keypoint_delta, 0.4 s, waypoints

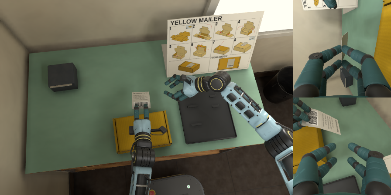R 112 949 357, -76 64 9, 12 0 99, 24, tips 19 -20 131, 19 20 131, -19 20 131, -19 -20 131. L -9 935 271, -5 38 92, 2 92 -38, 0, tips 19 5 130, 19 -6 130, -19 -6 130, -19 5 130. Base. Camera 1104, 1 95 32, 100 -1 0

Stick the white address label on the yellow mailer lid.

R501497494500500501500499501t500500500i500500500m500500500r500500500 L501498494500498500500498500t500493497i500515492m500515492r500487493 B425486543
